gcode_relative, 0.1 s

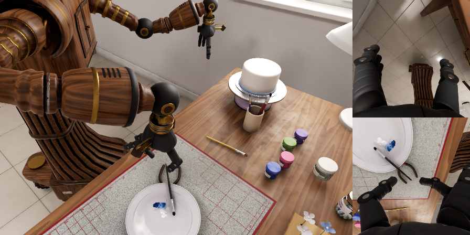R 418 -525 114, -9 2 -100, -77 64 8, 47, tips 0 -40 140, 23 103 129, 0 24 131, -23 103 129. L 700 236 86, 0 0 -100, 0 -100 0, 126, tips 0 76 145, 23 -74 147, 0 -74 147, -23 -74 147. Camera 431 -948 668, 7 74 -67, 100 -9 1

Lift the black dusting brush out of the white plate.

T1 G91 G1 X0.3 Y-3.3 Z-4.2 A0.9 B0.1 C4.1 S32.9
T1 M100 (thumb) 0.0 1.4 -0.9
T1 M100 (middle) 0.0 -3.1 -0.2
T2 G91 G1 X-1.7 Y1.0 Z-0.1
